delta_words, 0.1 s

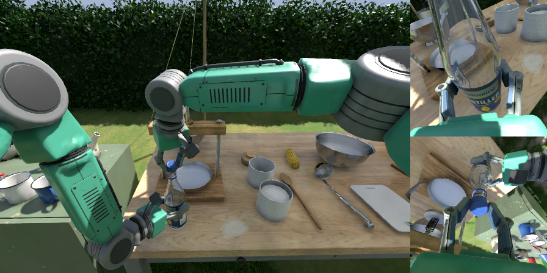R -94 285 377, -11 97 20, -87 0 -49, 31. L -90 449 389, 54 29 79, 83 0 -56, 64. Base. Head 0 27. Camera 568, 0 46 89, 100 0 0

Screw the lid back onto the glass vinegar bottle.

R down 2 tipaway 0 close 10 L up 1 close 10 B500500500
